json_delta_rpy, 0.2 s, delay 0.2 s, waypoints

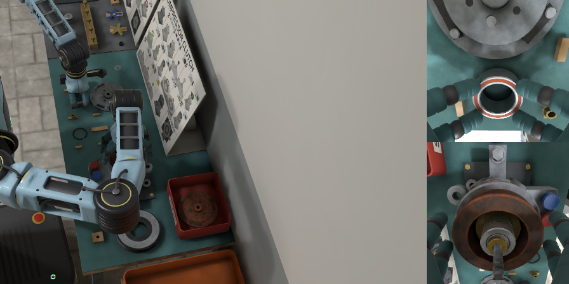R 401 -111 155, 0 0 -100, -100 9 0, 109, tips 19 -62 131, 19 63 131, -19 62 131, -19 -62 131. L 338 203 13, 0 0 -100, -9 -100 0, 30, tips 18 23 109, 19 -23 109, -19 -23 109, -19 23 109. Base. Camera 135 -960 1553, 30 48 -82, 93 -35 13

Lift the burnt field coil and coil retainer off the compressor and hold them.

{"right": {"position": {"x": -0.5, "y": -1.6, "z": 0.0}, "rotation": {"roll": -0.1, "pitch": -0.2, "yaw": -0.5}, "grip": 0.78, "thumb": {"thumb_x": 0.0, "thumb_y": 12.0, "thumb_z": 0.0}, "index": {"index_x": 0.0, "index_y": -12.0, "index_z": 0.0}, "middle": {"middle_x": 0.0, "middle_y": -12.0, "middle_z": 0.0}, "ring": {"ring_x": 0.0, "ring_y": 12.0, "ring_z": 0.0}}, "left": {"position": {"x": 0.0, "y": 0.0, "z": -2.0}, "grip": 0.14, "thumb": {"thumb_x": 0.0, "thumb_y": -4.9, "thumb_z": -2.5}, "index": {"index_x": 0.0, "index_y": 7.0, "index_z": -4.5}, "middle": {"middle_x": 0.0, "middle_y": 7.0, "middle_z": -5.0}, "ring": {"ring_x": 0.0, "ring_y": -7.5, "ring_z": -4.5}}, "base": {"forward": 0.8, "left": -0.7, "turn_left": 0.0}}
